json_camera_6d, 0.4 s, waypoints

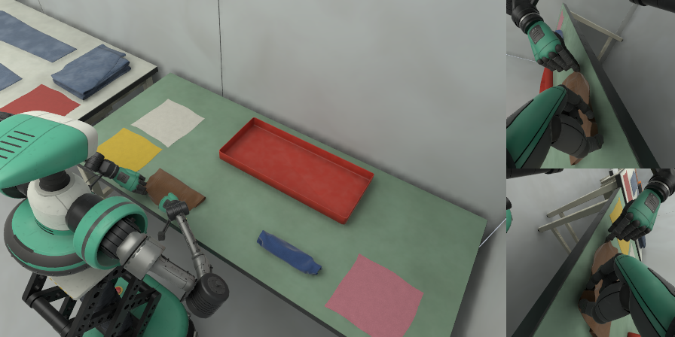R -300 171 1501, 25 29 92, -84 -41 36, 8, tips 15 30 124, 16 64 125, 7 43 70, -9 41 62, -21 40 56. L -461 88 1566, 25 30 92, -85 -39 36, 17, tips 16 -24 125, 15 -69 126, 6 -43 74, -10 -40 66, -21 -39 59. Base. Camera 1274, 3 -65 -76
{"right": {"position": [-0.300, 0.171, 1.501], "rotation": [-0.482, 0.864, -0.144, -0.840, -0.409, 0.357], "gripper": 0.008, "thumb": [0.015, 0.030, 0.124], "index": [0.016, 0.064, 0.125], "middle": [0.007, 0.043, 0.070], "ring": [-0.009, 0.041, 0.062], "little": [-0.021, 0.040, 0.056]}, "left": {"position": [-0.461, 0.088, 1.566], "rotation": [-0.471, 0.868, -0.159, -0.846, -0.393, 0.360], "gripper": 0.017, "thumb": [0.016, -0.024, 0.125], "index": [0.015, -0.069, 0.126], "middle": [0.006, -0.043, 0.074], "ring": [-0.010, -0.040, 0.066], "little": [-0.021, -0.039, 0.059]}, "base": [0.000, 0.000, 0.000]}

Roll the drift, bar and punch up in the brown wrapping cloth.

{"right": {"position": [-0.301, 0.172, 1.499], "rotation": [-0.482, 0.864, -0.144, -0.840, -0.409, 0.357], "gripper": 0.036, "thumb": [0.015, 0.010, 0.124], "index": [0.015, 0.084, 0.125], "middle": [0.007, 0.043, 0.073], "ring": [-0.010, 0.041, 0.065], "little": [-0.022, 0.039, 0.059]}, "left": {"position": [-0.464, 0.090, 1.563], "rotation": [-0.471, 0.868, -0.160, -0.846, -0.393, 0.360], "gripper": 0.039, "thumb": [0.016, -0.010, 0.125], "index": [0.015, -0.083, 0.126], "middle": [0.006, -0.043, 0.074], "ring": [-0.010, -0.040, 0.066], "little": [-0.021, -0.039, 0.059]}, "base": [0.000, 0.000, 0.000]}
